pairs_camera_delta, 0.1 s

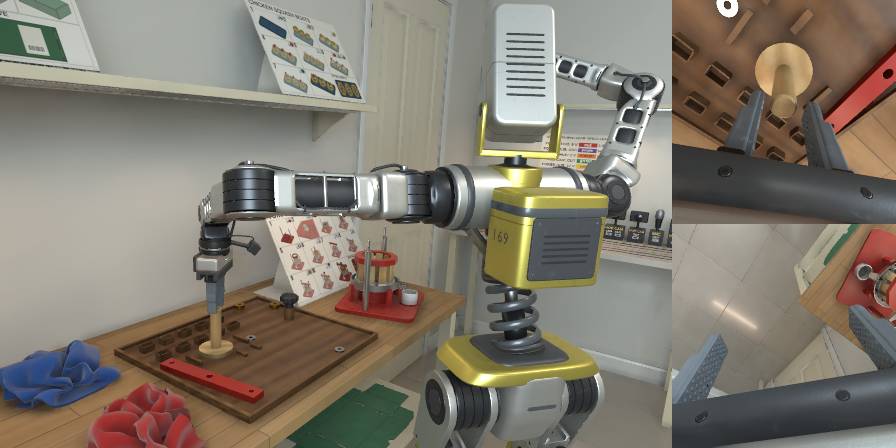R 502 -238 1317, -4 98 20, -97 1 -26, 110. L -270 180 1083, -4 98 20, -8 19 -98, 35. Base. Camera 522, 4 -98 -20

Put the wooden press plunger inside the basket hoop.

L: position x=-1 y=+16 z=+3 rotation rx=+0.0 ry=+0.0 rz=+0.1 | base forward=+0 left=+0 turn_left=+0.0
